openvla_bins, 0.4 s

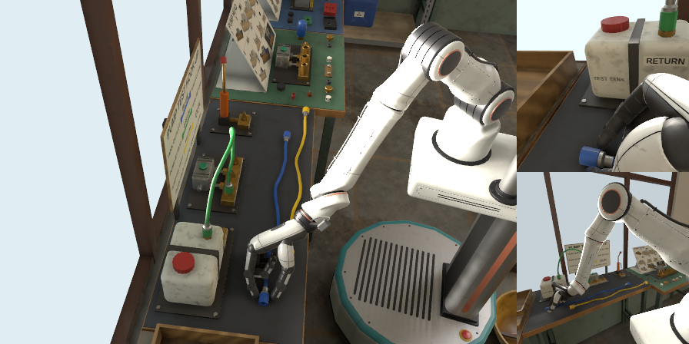R 17 301 1230, -11 99 9, -99 -11 6, 13, tips 21 42 177, 22 91 178, 9 62 105, -14 57 94, -31 56 85. Camera 1115, 4 -69 -72

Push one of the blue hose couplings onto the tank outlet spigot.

128 129 129 128 128 128 21 128 132 128 128 127 127 128 128 128 128 128 128 128 128 128
